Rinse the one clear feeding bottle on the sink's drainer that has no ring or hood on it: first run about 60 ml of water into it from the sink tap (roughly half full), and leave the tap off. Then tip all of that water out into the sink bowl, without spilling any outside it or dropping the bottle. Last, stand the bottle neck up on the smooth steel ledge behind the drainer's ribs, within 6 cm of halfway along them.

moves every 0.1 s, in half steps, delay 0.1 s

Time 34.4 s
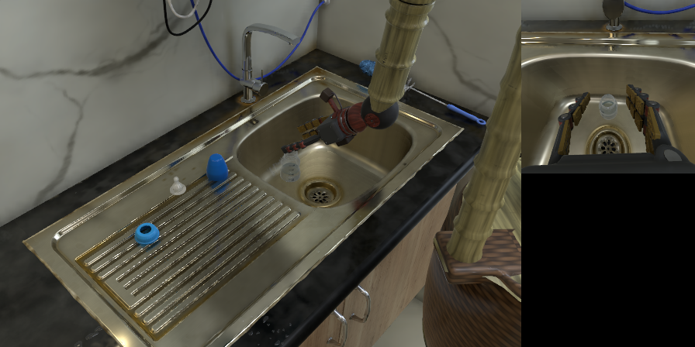C542 R521706512439564547560500580076e576559457

R501498497500502500500
hold
hold
R500504500
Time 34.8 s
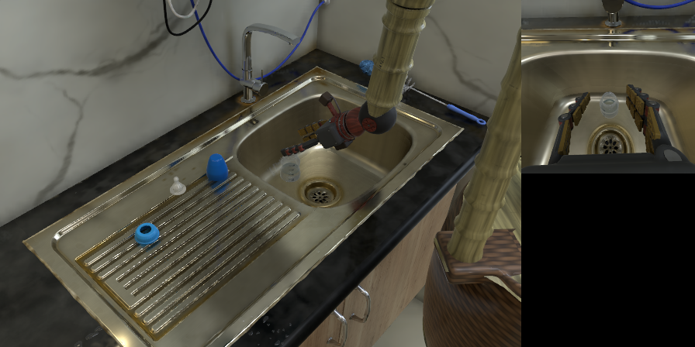C542 R521707511440564548562500578076e575560457

R498518501
R495538504
R494552507
R493560505
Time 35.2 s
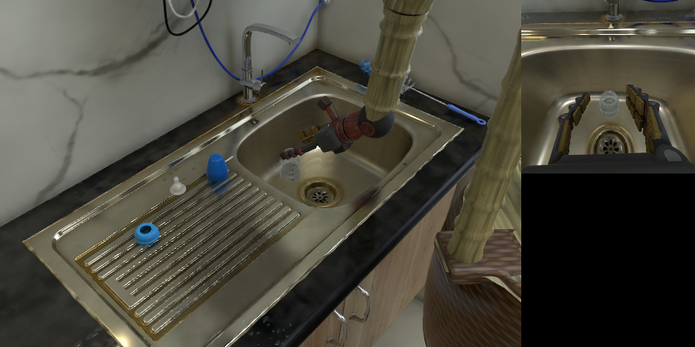C542 R520710511440564548562500578076e574565458

R491560505
R491550505
R491540505
R493528505
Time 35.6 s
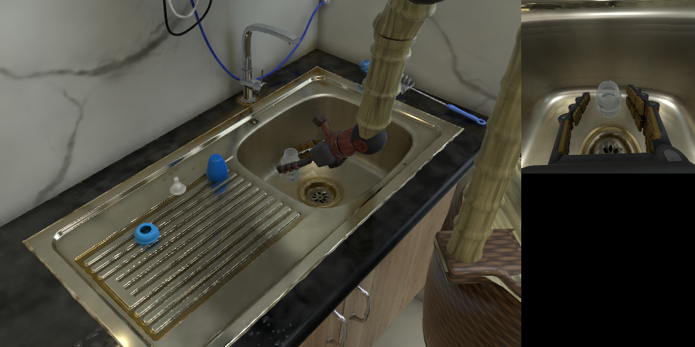C542 R518723513440564547562500579076e572577461

R495520504
R496508501
hold
hold
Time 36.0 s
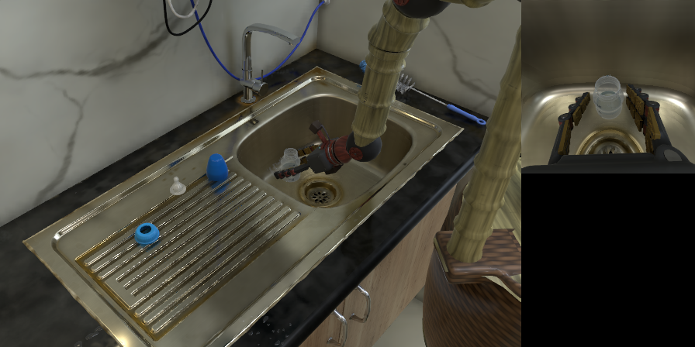C542 R517730515440564548562500579076e570583461

R502494499500500500460
hold
R502496499
hold
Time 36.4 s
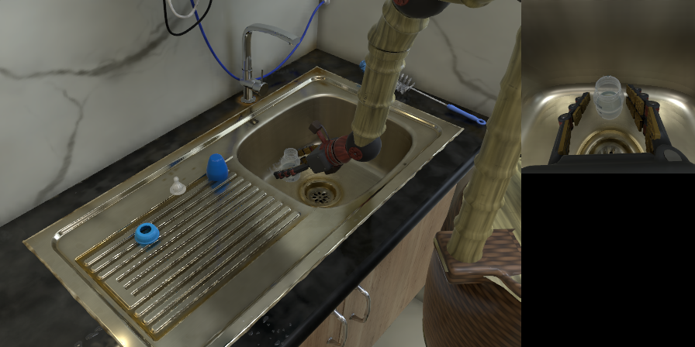C542 R516730515440564548562500579075e570583461

hold
hold
hold
hold
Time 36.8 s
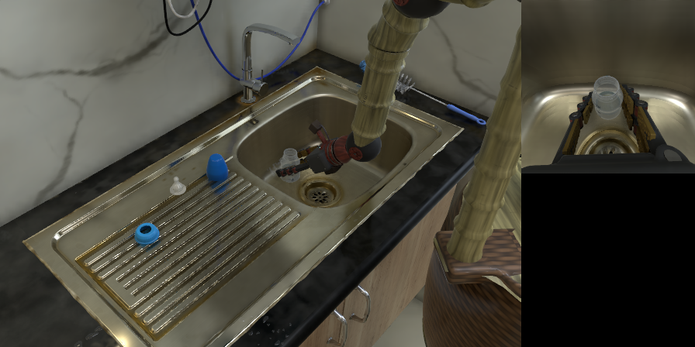C542 R516730515440564548562500578051e570583461

hold
hold
hold
hold
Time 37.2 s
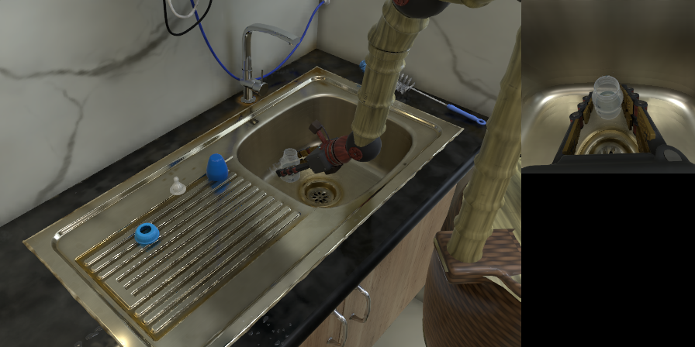C542 R516730515440564548562500579050e570583461

R502484499
R502470499
R502448499
R501434497502498499500
